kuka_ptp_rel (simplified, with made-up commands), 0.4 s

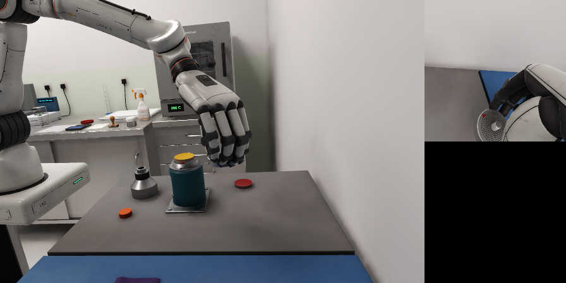R joints 0 19 95 -48 46 49, 725 -71 165, 1 -1 -100, 78 -62 2, 61, tips 21 24 177, 30 106 178, 5 107 178, -17 100 173, -39 103 155. Torso joints 507. Base. Camera 823 -668 370, -19 94 -28, 98 18 -8

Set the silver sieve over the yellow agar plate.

PTP_REL {A1 3.00, A2 -9.87, A3 11.69, A4 27.27, A5 -13.84, A6 -37.34}
GRIP(46.0)
